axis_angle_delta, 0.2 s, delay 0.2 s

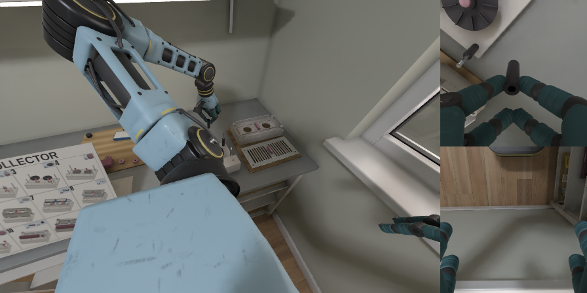R 411 -21 275, 0 0 -100, 0 100 0, 112, tips 19 -66 131, 19 66 131, -19 66 131, -19 -66 131. L 197 610 156, 10 11 -99, -73 69 0, 8, tips 18 10 131, 19 -13 131, -19 -6 130, -19 6 130. Base. Head 72 49. Camera 76 77 578, 20 63 -75, 95 -30 0

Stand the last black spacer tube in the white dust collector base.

right position: 0.0 0.0 0.0; rotation: 0.72 -0.69 0.09 0.1
left position: 4.1 -8.0 3.1; rotation: -0.02 -0.04 1.00 18.5; gripper: 0.0; thumb: 0.0 -1.0 -0.4; index: 0.0 1.6 -0.7; middle: 0.0 1.1 -0.6; ring: 0.0 -1.1 -0.6
base: 0.0 0.0 0.0
